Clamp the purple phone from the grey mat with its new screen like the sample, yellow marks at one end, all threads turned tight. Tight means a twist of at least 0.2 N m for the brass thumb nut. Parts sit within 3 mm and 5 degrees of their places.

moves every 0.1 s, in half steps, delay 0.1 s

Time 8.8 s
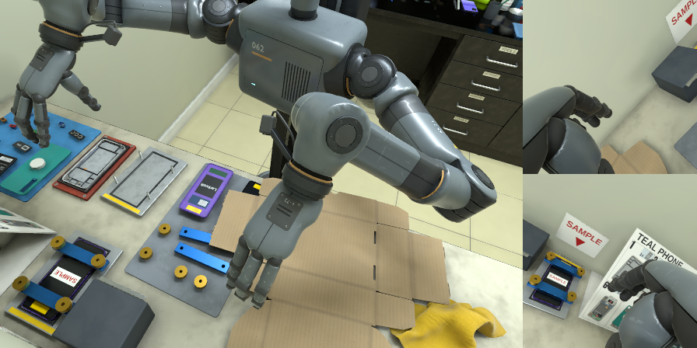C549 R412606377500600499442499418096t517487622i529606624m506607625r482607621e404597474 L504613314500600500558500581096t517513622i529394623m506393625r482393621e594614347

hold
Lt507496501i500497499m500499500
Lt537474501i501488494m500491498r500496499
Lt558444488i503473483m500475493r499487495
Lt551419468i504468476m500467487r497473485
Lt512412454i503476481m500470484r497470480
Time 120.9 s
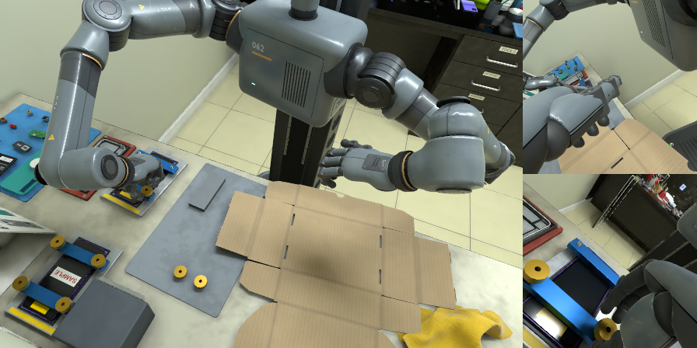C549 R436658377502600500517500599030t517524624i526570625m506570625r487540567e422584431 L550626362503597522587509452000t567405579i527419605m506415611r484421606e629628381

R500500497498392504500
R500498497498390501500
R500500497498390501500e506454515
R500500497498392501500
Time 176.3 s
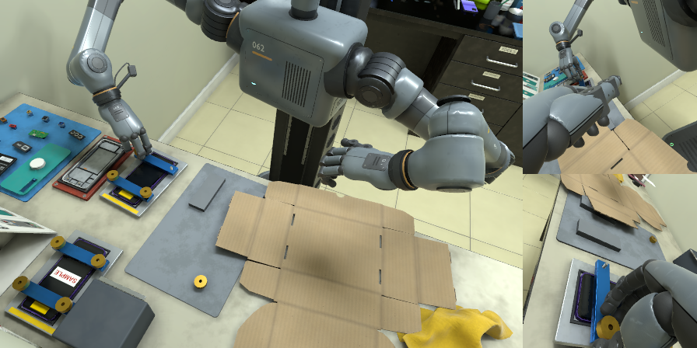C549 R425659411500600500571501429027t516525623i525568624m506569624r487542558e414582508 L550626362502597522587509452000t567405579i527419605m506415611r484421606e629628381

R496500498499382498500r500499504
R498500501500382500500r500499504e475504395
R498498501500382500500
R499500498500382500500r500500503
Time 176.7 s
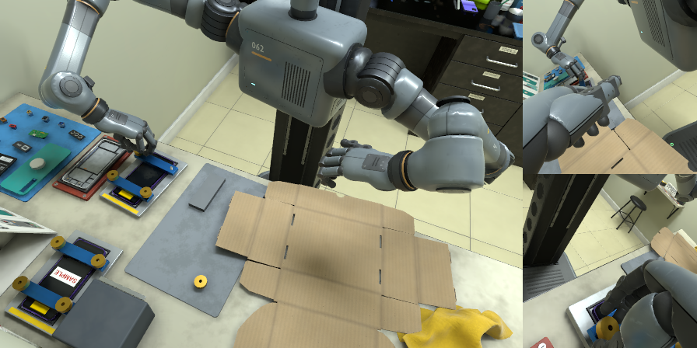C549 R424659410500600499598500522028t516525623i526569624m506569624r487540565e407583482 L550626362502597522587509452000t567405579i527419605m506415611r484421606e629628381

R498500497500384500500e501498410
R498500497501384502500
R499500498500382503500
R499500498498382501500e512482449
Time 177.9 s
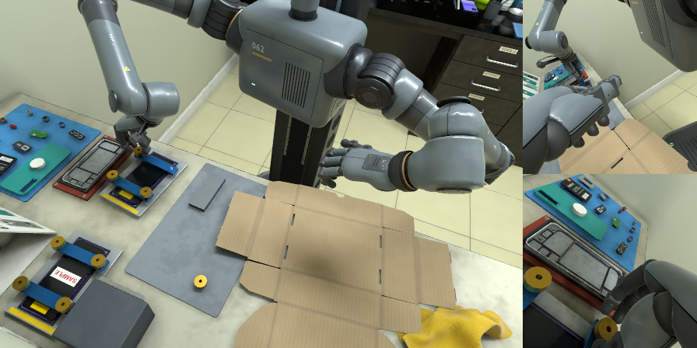C549 R424659409500600500406500535028t516525623i526569624m506569624r487541566e410573467 L550626362502597522587509452000t567405579i527419605m506415611r484421606e629628381

R503500500499384498500
R501500502499384498500
R502500503499388498500t500502500i500498500m500497500
R502500503497400500500t500504500i500496500m500495500
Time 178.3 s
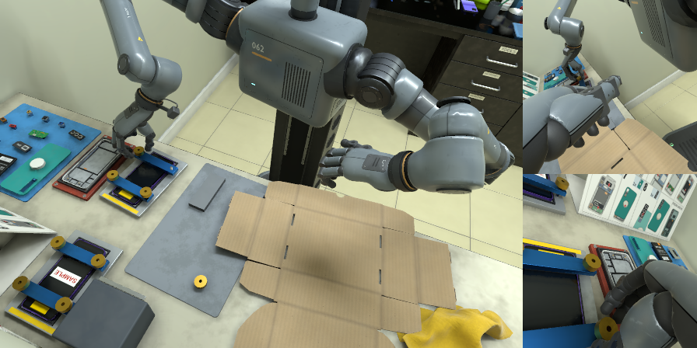C549 R425659409500600501419501442028t517524623i526569624m506569624r487541566e413575499 L550626362502597523587509452000t567405579i527419605m506415611r484421606e629628381

R500500503499412498500
R498500501499430498500i500496500m500495500
R499500498498462497500t500503501i500496500m500501500
R500502500499500498500t500499500i500501500m500499499
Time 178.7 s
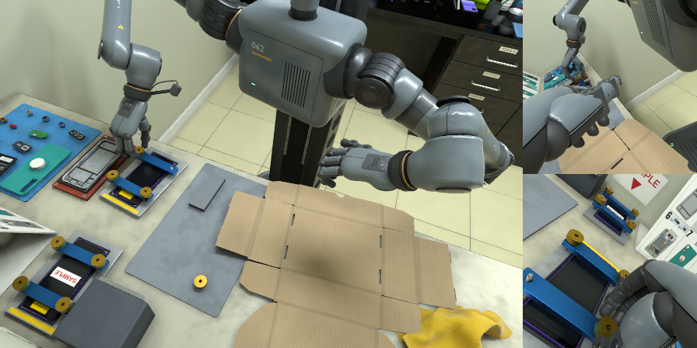C549 R425658409499600500456500410021t517527623i525565625m506564625r487541566e418579512 L550626362502597522587509452000t567405579i527419605m506415611r484421606e629628381

R500502500500540500500t500508498i500498499m500496498r500500499
R499502498500570500500t501514496i500495498m500492497r500500497e475476442
R497500500500586500500t501514496i499493498m500491497
R497500500501602502500t502515496i499493498m500491497r500500497
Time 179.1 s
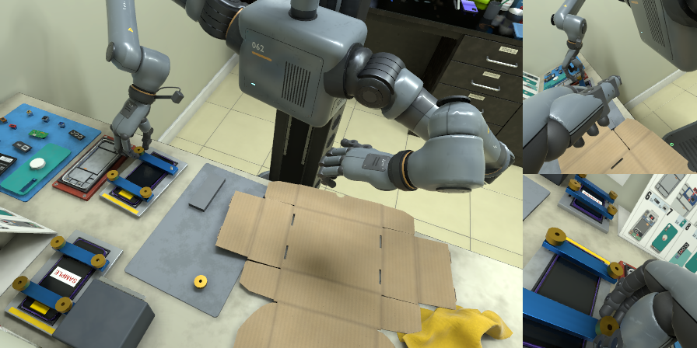C549 R425659409501600500423501437018t517529623i525564624m506565624r487541564e414576502 L550626362502597522587509452000t567405579i527419605m506415611r484421606e629628381

R496500498501614502500t502517495i499492498m500490496r500500497e476466352
R496500498501618502500
R496500501502618503500t502518494i499492498m500489496r500500497
R496500501501616502500t502519494
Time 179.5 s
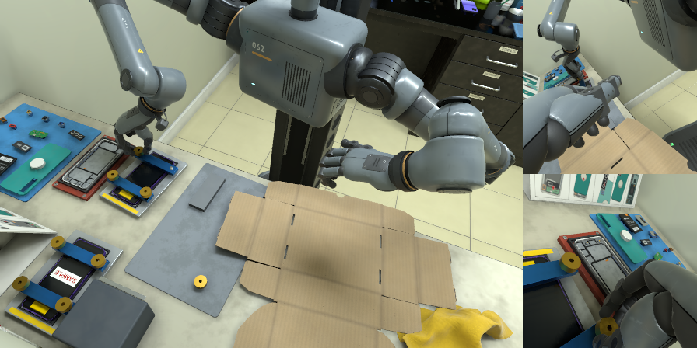C549 R425659409500600499402500519017t517529623i525562624m506564624r487541561e410572473 L550626362502597522587509452000t567405579i527419605m506415611r484421606e629628381

R496500501501618502500r500501497e503516423
R497500502503618500500
R497500502502618499500
R497500502500618500500m500490496r500501498
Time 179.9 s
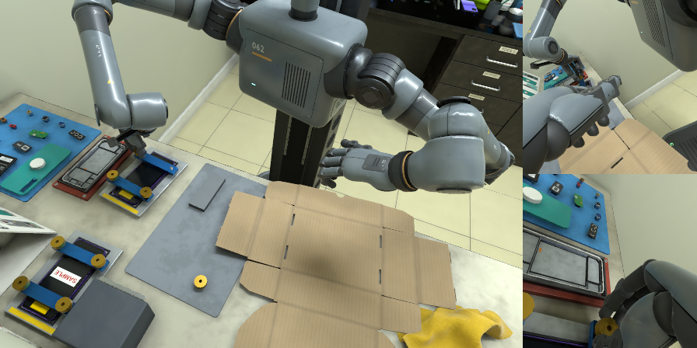C549 R424659409500600500443500582017t517529623i525562624m506564624r487542558e410575462 L550626362502597522587509452000t567405579i527419605m506415611r484421606e629628381

R498500504500618500500e492522503
R498500504500616500500
R498502504500618500500
R498500504500618500500
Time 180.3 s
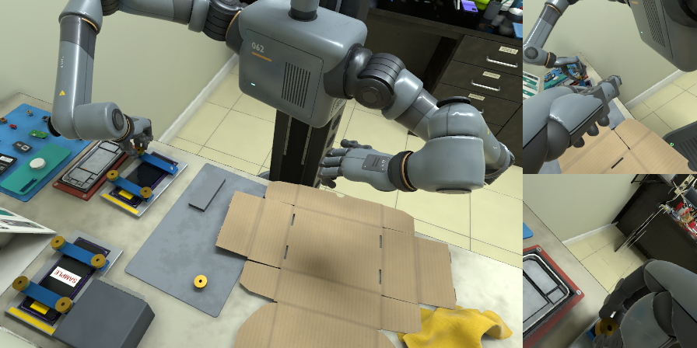C549 R424659409500600500527500596017t517529623i525562624m506564624r486542556e408581461 L550626362502597522587509452000t567405579i527419605m506415611r484421606e629628381

R498500504498618501500e490508564
R500502503498618501500
R500500503498618501500
R500500503500618500500
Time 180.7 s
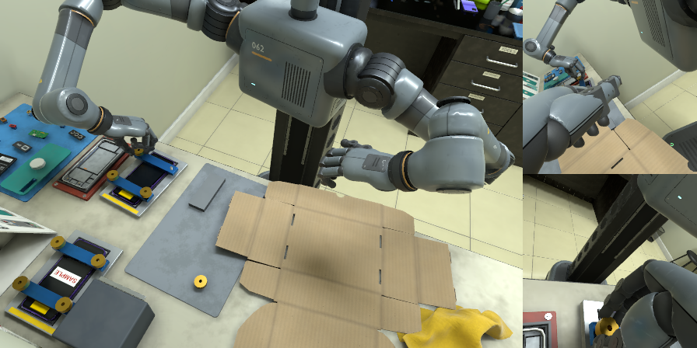C549 R424659410499600501592500539017t517529623i525562624m506564624r486542556e406583474 L550626362502597522587509452000t567405579i527419605m506415611r484421606e629628381

R501500502500618500500
R501500502498618501500
R500500500497620502500t501511497i500496499m500493498
R500500500498620501500t500502500i500499500m500499500
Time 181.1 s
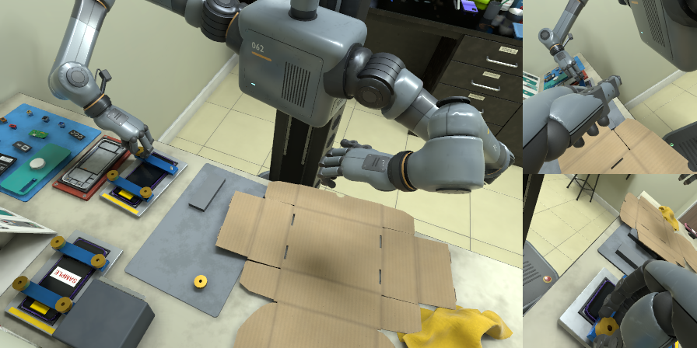C549 R425659410500600501589501454017t516529623i525562624m506564624r486542556e409583496 L550626362502597523587509452000t567405579i527419605m506415611r484421606e629628381

R500500500498600501500t500499500i500501500m500501500
R500500500497554500500t500499500i500501500m500501500
Rt501498500i500502500m500501500
R497500500498502501500t501498500i500503500m500502500
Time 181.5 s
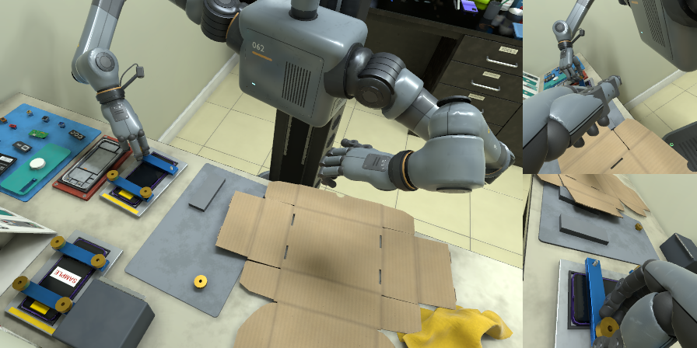C549 R425659410501600500549500413021t516527623i525564624m506566625r486542556e416582511 L550626362502597522587509452000t567405579i527419605m506415611r484421606e629628381

Rt500497500i500504500m500503500
Rt500498500i500502500
R500500500500482500500i500502500r500499502
R498500501500438500500r500499505
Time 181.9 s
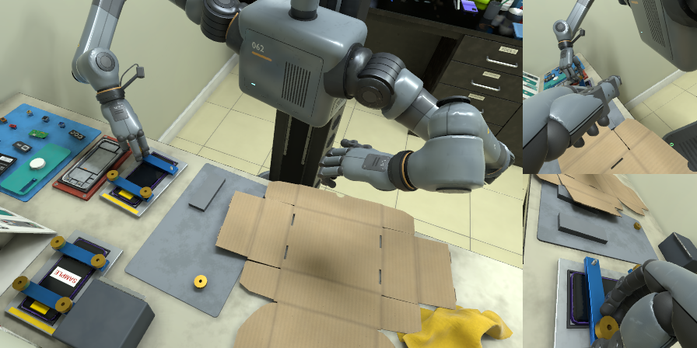C549 R425659410500600500550500414027t516525623i525567624m506569625r486542556e416582511 L550626362502597522587509452000t567405579i527419605m506415611r484421606e629628381

R496500501500402500500i500502500r500498508e467498428
R496500498499390498500
R496498498497388500500r500499505
R498500501500388500500r500500503
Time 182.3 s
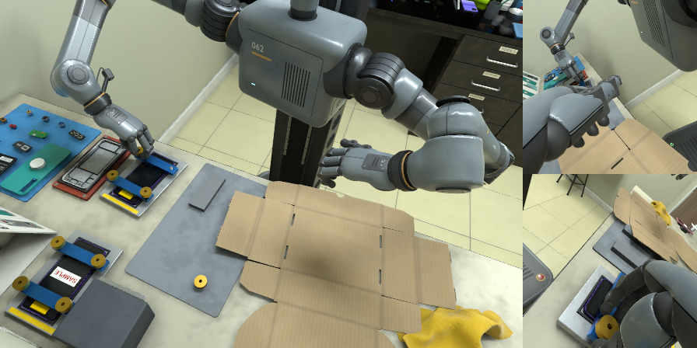C549 R424659410500600500595500468028t517525623i526569624m506569625r487540564e410582498 L550626362502597522587509452000t567405579i527419605m506415611r484421606e629628381

R498500501500386500500
R499500498500386500500e492502402
R499500498501386502500
R499500498500388503500
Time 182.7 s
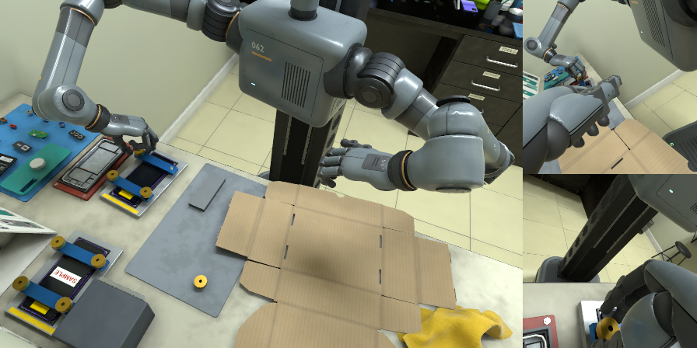C549 R424659410501600499586500551028t517525623i526569624m506569625r487540566e406584477 L550626362503597522587509452000t567405579i527419605m506415611r484421606e629628381

R499500498498388501500e510486436
R499498498500388500500
R500500497501388502500
R500500497500388503500
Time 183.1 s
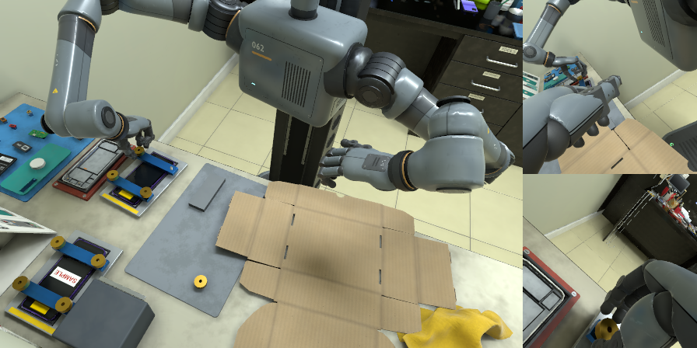C549 R424659410501600500519500598028t517525623i526569624m506569625r487540566e408581463 L550626362503597522587509452000t567405579i527419605m506415611r484421606e629628381

R500498497498386501500e511472492
R500498497498386501500
R502500499498388501500
R502500499498388501500e503472538
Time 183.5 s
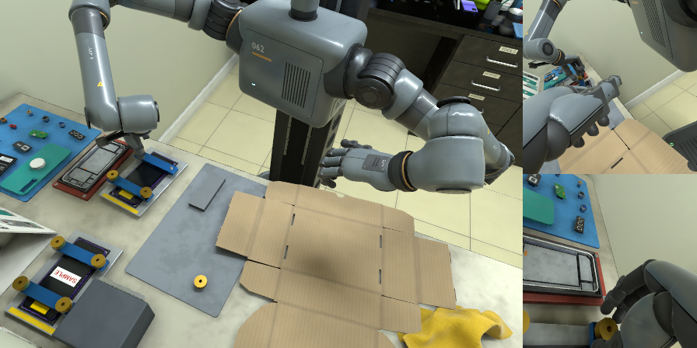C549 R424659409500600500430500571028t517525623i526569624m506569625r487540566e410575463 L550626362502597522587509452000t567405579i527419605m506415611r484421606e629628381

R502500499500388500500
R503498500500388500500
R501498502499388498500
R502500503499388498500
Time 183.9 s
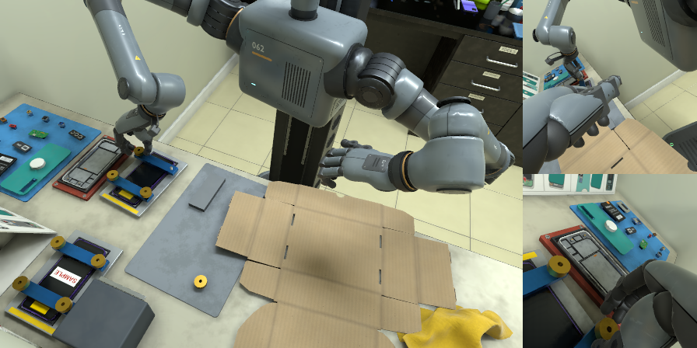C549 R425659409500600500400500504028t517525623i526569624m506569625r487540566e410572473 L550626362502597523587509452000t567405579i527419605m506415611r484421606e629628381

R502500503499390498500t500504500i500496500m500494499
R501500502499396498500
R501500502499408498500t500504500i500496500m500494499
R498500501499444498500t500499500i500496500m500501500
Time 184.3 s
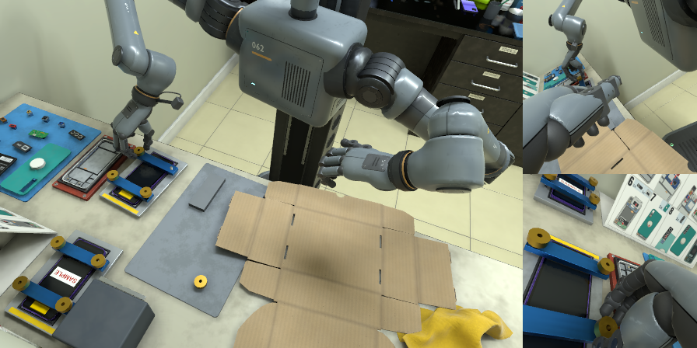C549 R425659409500600501428500430022t517527623i525566624m506565624r487540566e413576501 L550626362502597522587509452000t567405579i527419605m506415611r484421606e629628381

R497500500499490498500t500502500i500499500m500499500
R499502498500540500500t501510497i500496498m500495498r500500498
R499502498500576500500t502518495i499493498m500491497r500500497e475470412
R499502498500596500500t502515496i500494499m500493498
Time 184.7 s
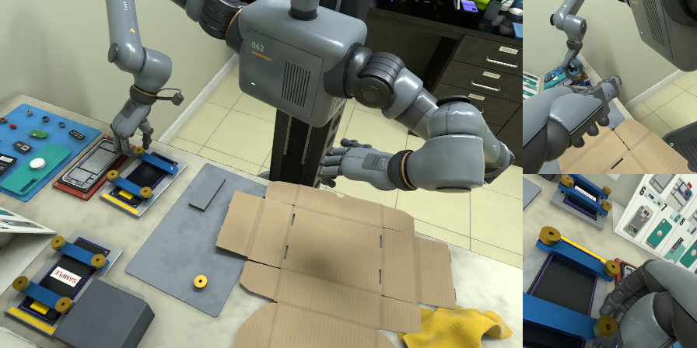C549 R425659409500600500425500434020t516528623i525565624m506564624r487540565e415577505 L550626362502597522587509452000t567405579i527419605m506415611r484421606e629628381

R496500498501608502500t503516495i499493498m500493497r500500497
R496500498501614502500t503518495i499492498m500492497r500500497
R496500498501616502500t503519494e496498379
R494500499501616502500r500500497
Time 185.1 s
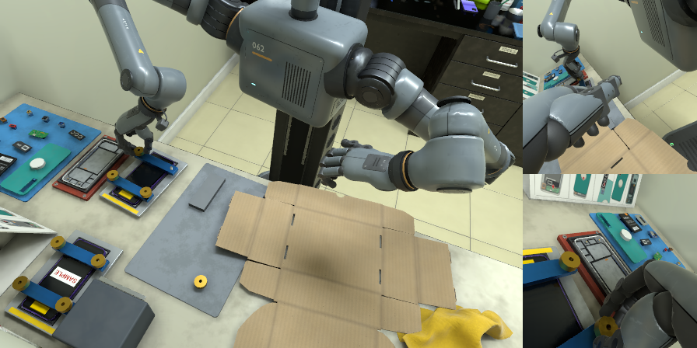C549 R425659409501600500400501507018t516528623i525563624m506563624r487540562e410572479 L550626362502597522587509452000t567405579i527419605m506415611r484421606e629628381

R494500499501616502500
R496500501501614502500e501522444
R496502501503614500500r500501498
R495502504503616500500
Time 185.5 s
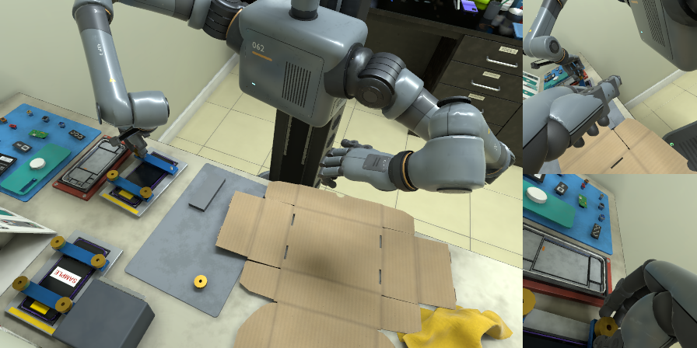C549 R424659409500600500449500586018t516529623i525563624m506563624r487541559e410577461 L550626362502597522587509452000t567405579i527419605m506415611r484421606e629628381

R495500504501616502500
R495502504500614500500t504519494r500501499e491522514
R496502505500614500500
R496500505500616500500
